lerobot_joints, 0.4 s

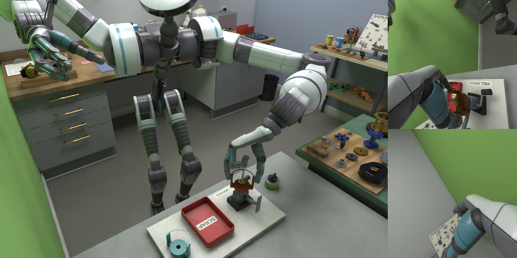R joints 56 140 -25 135 -54 -12 -109, 595 -349 518, 57 73 -38, 82 -54 19, 119, tips 21 -14 152, 30 130 154, 6 130 155. L joints 111 48 -81 105 111 -53 -85, 721 48 134, 44 -27 -86, 52 85 0, 45, tips 21 -12 153, 22 -102 155, 9 -54 86. Torso joints 376. Base. Camera 1271 -335 735, -78 31 -54, 37 93 0
{"right_j1.pos": 56.0, "right_j2.pos": 140.2, "right_j3.pos": -24.8, "right_j4.pos": 134.8, "right_j5.pos": -54.5, "right_j6.pos": -12.4, "right_j7.pos": -108.7, "right_grip.pos": 100, "right_thumb_x.pos": 21.3, "right_thumb_y.pos": -13.6, "right_thumb_z.pos": 151.9, "right_index_x.pos": 29.9, "right_index_y.pos": 129.6, "right_index_z.pos": 153.6, "right_middle_x.pos": 5.8, "right_middle_y.pos": 130.3, "right_middle_z.pos": 154.5, "left_j1.pos": 110.7, "left_j2.pos": 48.1, "left_j3.pos": -81.1, "left_j4.pos": 105.0, "left_j5.pos": 110.9, "left_j6.pos": -53.5, "left_j7.pos": -84.6, "left_grip.pos": 38, "left_thumb_x.pos": 21.5, "left_thumb_y.pos": -12.1, "left_thumb_z.pos": 153.0, "left_index_x.pos": 21.6, "left_index_y.pos": -101.7, "left_index_z.pos": 154.5, "left_middle_x.pos": 9.0, "left_middle_y.pos": -53.9, "left_middle_z.pos": 86.0, "t1.pos": 376.5, "forward.pos": 0.0, "left.pos": 0.0, "turn_left.pos": 0.0}

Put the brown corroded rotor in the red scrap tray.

{"right_j1.pos": 55.7, "right_j2.pos": 140.3, "right_j3.pos": -24.9, "right_j4.pos": 134.9, "right_j5.pos": -54.5, "right_j6.pos": -12.6, "right_j7.pos": -108.8, "right_grip.pos": 100, "right_thumb_x.pos": 21.2, "right_thumb_y.pos": -13.5, "right_thumb_z.pos": 151.9, "right_index_x.pos": 30.0, "right_index_y.pos": 129.5, "right_index_z.pos": 153.6, "right_middle_x.pos": 5.7, "right_middle_y.pos": 130.2, "right_middle_z.pos": 154.5, "left_j1.pos": 111.2, "left_j2.pos": 48.1, "left_j3.pos": -80.9, "left_j4.pos": 105.1, "left_j5.pos": 111.2, "left_j6.pos": -53.9, "left_j7.pos": -84.1, "left_grip.pos": 26, "left_thumb_x.pos": 21.7, "left_thumb_y.pos": -21.9, "left_thumb_z.pos": 152.7, "left_index_x.pos": 22.5, "left_index_y.pos": -92.1, "left_index_z.pos": 154.0, "left_middle_x.pos": 9.0, "left_middle_y.pos": -53.8, "left_middle_z.pos": 80.3, "t1.pos": 378.0, "forward.pos": 0.0, "left.pos": -0.1, "turn_left.pos": 0.0}
